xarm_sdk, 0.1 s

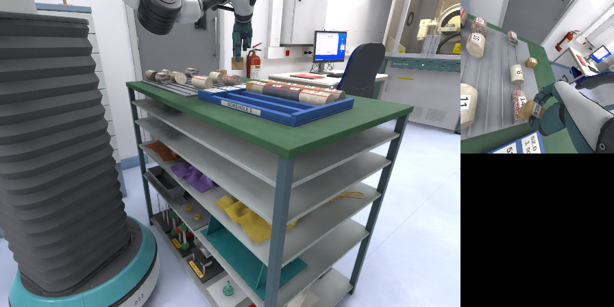R 511 -457 1004, -1 -1 -100, 88 48 -1, 24, tips 15 29 124, 23 68 125, 7 68 125, -10 42 56, -22 42 51. Base. Camera -421 -917 1060, 81 42 -41, 47 -88 1
arm.set_servo_cartesian([511.4, -456.6, 1003.9, -179.2, 0.1, 118.8])
arm.set_gripper_position(213)
arm.move_thumb(15.5, 29.2, 123.8)
arm.move_index(23.1, 68.2, 125.2)
arm.move_middle(6.8, 68.4, 124.7)
arm.move_ring(-10.1, 42.2, 56.0)
arm.move_little(-22.0, 41.7, 50.9)
base.move(0.0, 0.0, 0.0)

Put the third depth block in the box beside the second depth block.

arm.set_servo_cartesian([455.9, -491.7, 1003.9, -179.5, -0.4, 134.3])
arm.set_gripper_position(83)
arm.move_thumb(19.3, 61.0, 110.3)
arm.move_index(21.6, 51.4, 119.5)
arm.move_middle(5.6, 52.9, 118.1)
arm.move_ring(-10.5, 41.8, 56.5)
arm.move_little(-21.7, 41.7, 50.6)
base.move(-0.1, -0.2, 0.0)
